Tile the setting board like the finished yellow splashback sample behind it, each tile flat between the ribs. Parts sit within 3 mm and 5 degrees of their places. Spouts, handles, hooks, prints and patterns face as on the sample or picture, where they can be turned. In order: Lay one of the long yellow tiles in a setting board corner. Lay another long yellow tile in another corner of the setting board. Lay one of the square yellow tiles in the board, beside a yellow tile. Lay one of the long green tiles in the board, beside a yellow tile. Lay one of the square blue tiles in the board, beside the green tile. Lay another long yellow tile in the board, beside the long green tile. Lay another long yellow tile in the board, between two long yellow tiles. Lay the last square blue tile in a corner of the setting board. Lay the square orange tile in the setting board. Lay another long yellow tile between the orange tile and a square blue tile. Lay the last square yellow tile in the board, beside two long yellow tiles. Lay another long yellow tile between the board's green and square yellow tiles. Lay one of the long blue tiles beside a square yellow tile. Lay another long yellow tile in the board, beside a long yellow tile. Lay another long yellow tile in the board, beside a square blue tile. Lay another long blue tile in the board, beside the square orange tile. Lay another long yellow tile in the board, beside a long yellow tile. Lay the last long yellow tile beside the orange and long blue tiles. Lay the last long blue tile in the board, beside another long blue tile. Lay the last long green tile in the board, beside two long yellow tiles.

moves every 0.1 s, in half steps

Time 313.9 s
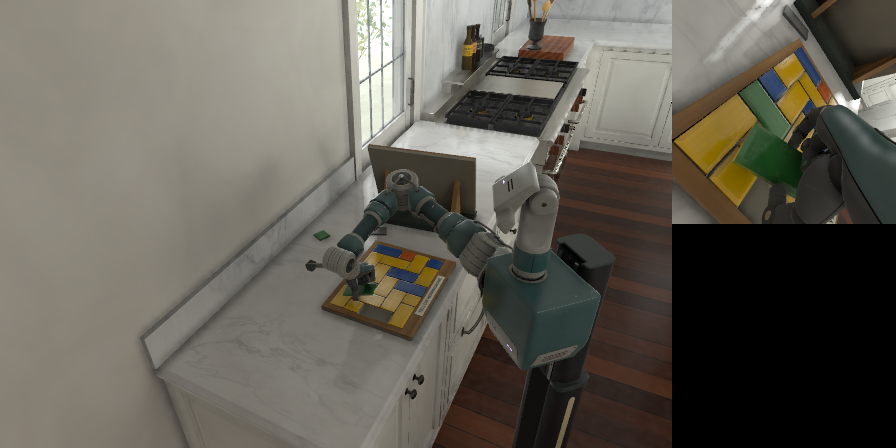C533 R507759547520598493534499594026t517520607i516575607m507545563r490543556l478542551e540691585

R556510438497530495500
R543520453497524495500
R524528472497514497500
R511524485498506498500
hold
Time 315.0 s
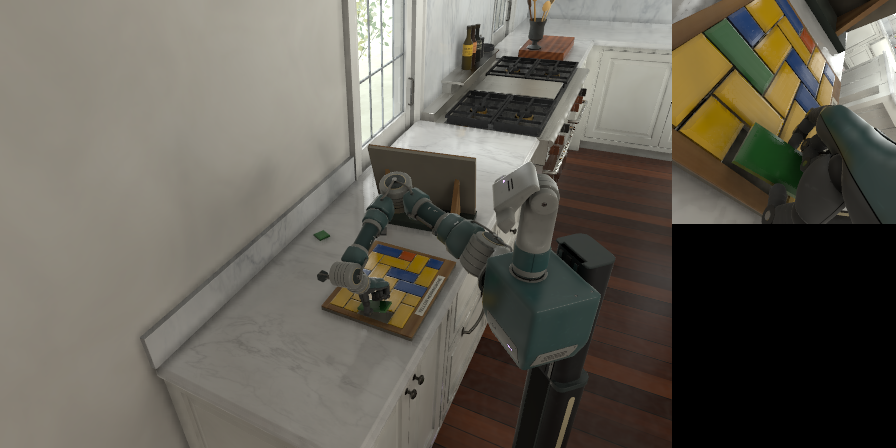C533 R516766537521597488550500587026t517520607i516575607m507545563r490543556l478542551e536692582

R504522499
R502518500500502500500
R500512500
R498506500
R500502500
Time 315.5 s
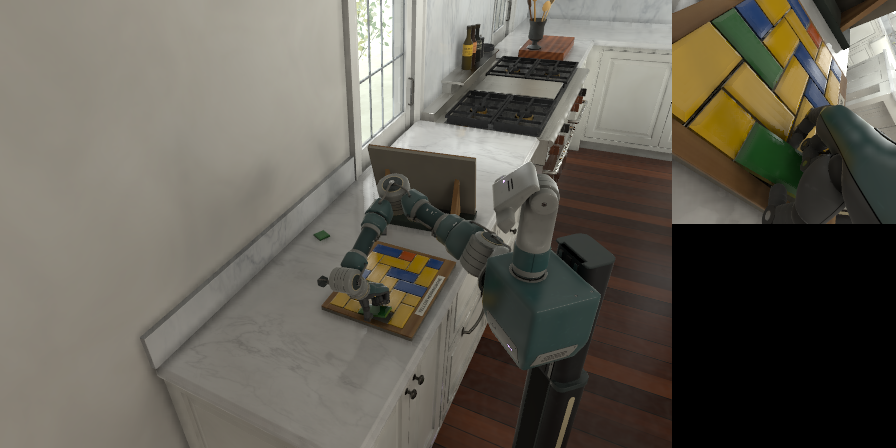C533 R516770537522597487551500586026t516520607i516575607m507545563r490543556l478542551e535693582

hold
hold
Rt500507498i501492498
R500496500t501500500i500499500
Rt499499500i500501500
R502494498t499498501i500502500
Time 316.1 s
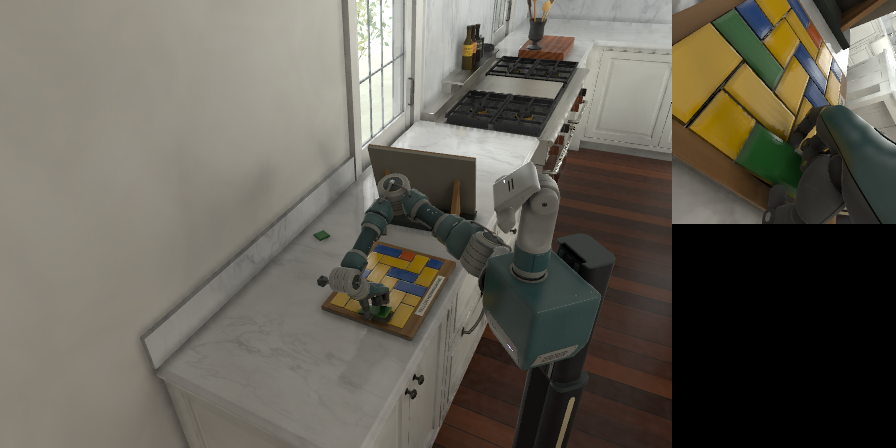C533 R515770537521597487551500586027t516519607i516577608m507545563r490543556l478542551e535693582

R502492498t499498501i500502500
R503488497t500496502i499503502m500500501r500500501l500500501
R503476497m500499505r500500503l500499503
R505460497500500502500m500500506r500499504l501497504e509486502
R508442488502504508500m500500506r500498507l501498505e514482507
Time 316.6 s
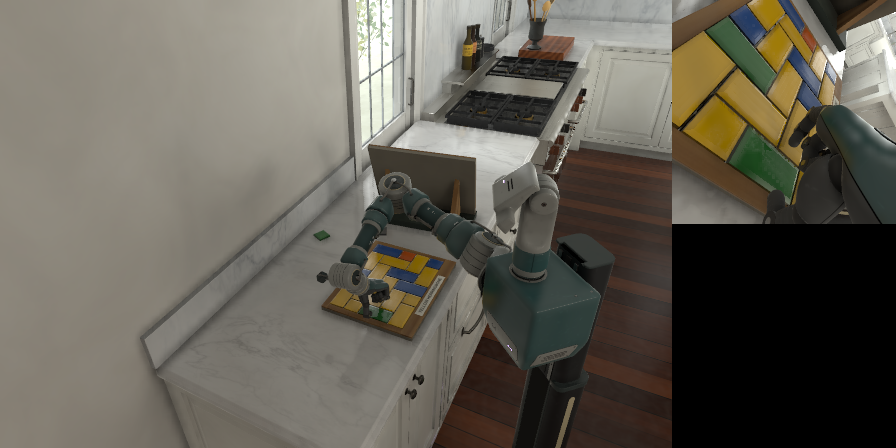C533 R515765537521597487551500586033t515514609i515580610m507544567r490542559l478540553e536692582

R511426477503508514500t500499500m500500506r500500504l500499503
R516420463503510522500m500499505r500500503l500500502
R518422455504514528500r500500502l500500502
R520430454507514529500
R517438457506512525500r500500502l501500502
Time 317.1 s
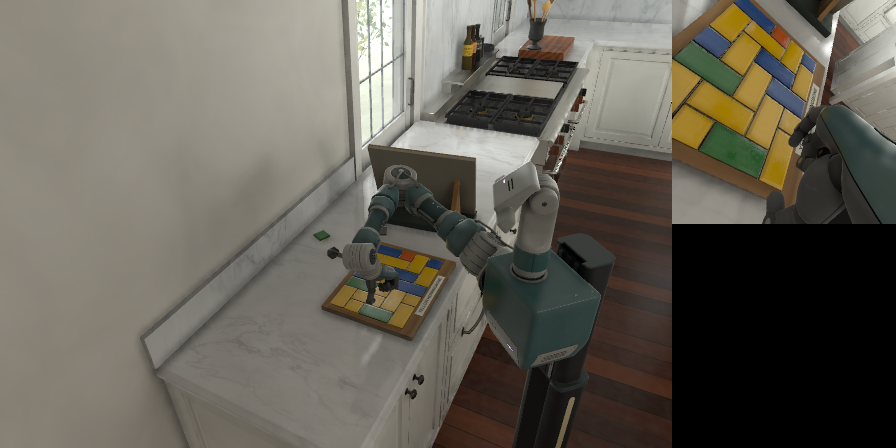C533 R518746528499599490558509581033t515513609i515580610m507544574r490541564l478539558e538685582

R515452466504510519500
R511468475503508514500r500499501
R507484486502504508500e501484496
hold
hold
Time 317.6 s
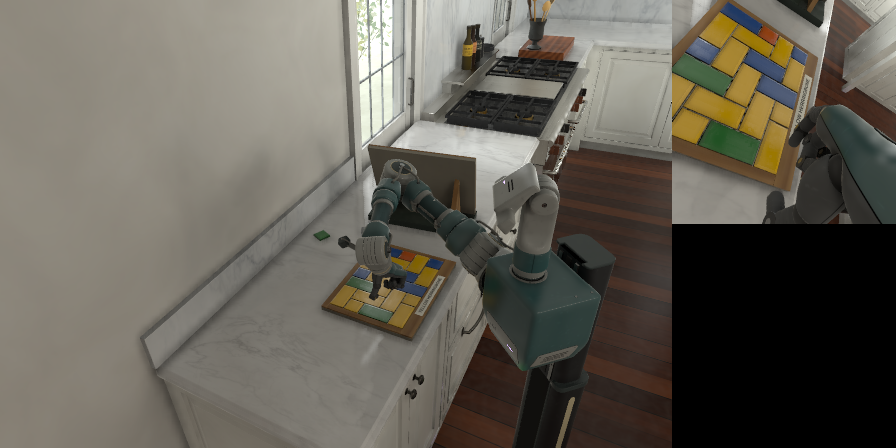C533 R519738523487599493562514578033t515513609i515580610m507544574r490540566l479539559e536680579

R502498500
hold
hold
hold
hold
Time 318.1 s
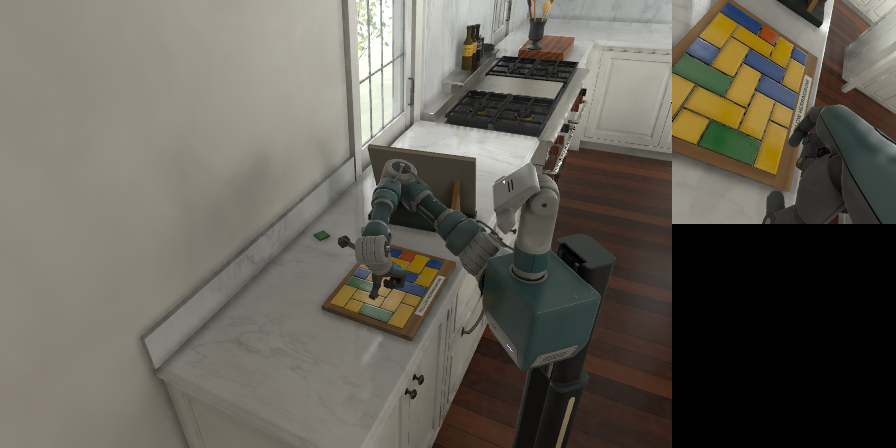C533 R519738523487599493562514578033t515513609i515580610m507544574r490540566l479539559e536680579

hold
hold
hold
hold
hold
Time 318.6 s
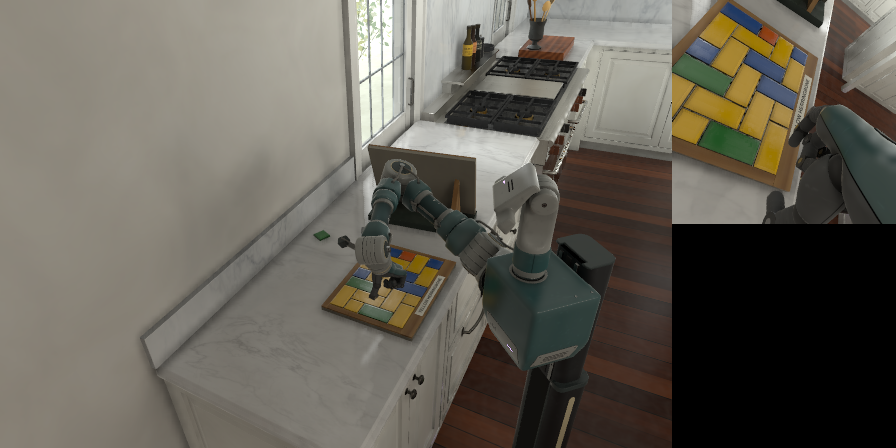C533 R519738523487599493562514578033t515513609i515580610m507544574r490540566l479539559e536680579

done
